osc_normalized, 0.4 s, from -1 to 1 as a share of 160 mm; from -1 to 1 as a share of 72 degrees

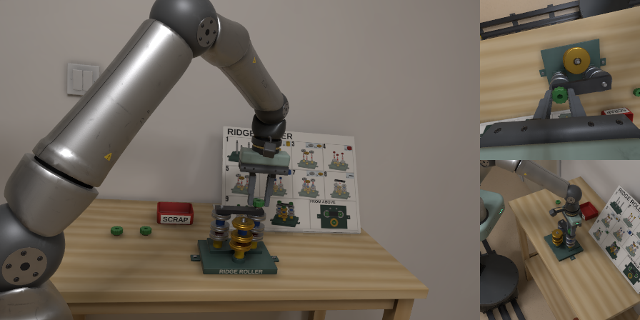R 595 -29 987, 0 0 -100, -65 76 0, 28. Base. Camera -213 -494 1319, 81 53 -25, 57 -81 12

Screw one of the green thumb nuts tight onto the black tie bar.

[0.002, 0.001, -0.002, 0.000, 0.000, -0.624, 0.67, 0.000, 0.000, 0.000]
